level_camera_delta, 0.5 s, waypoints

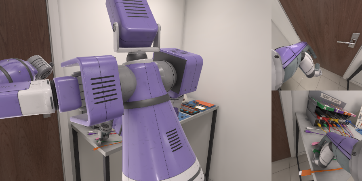R -192 583 996, -24 97 -1, 4 2 100, 1, tips 18 34 106, 19 58 107, 7 44 69, -10 41 61. L -438 296 793, 3 94 34, 100 0 -9, 12, tips 18 -28 106, 18 -66 108, 6 -44 74, -10 -40 66. Base. Camera 1428, 0 27 96, 100 -1 0

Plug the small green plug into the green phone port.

R501487498500495500499t500507497i501493497m500500495r500501497 L500500500500500500501t500500501i500500499m500500500r500500500 B500500500
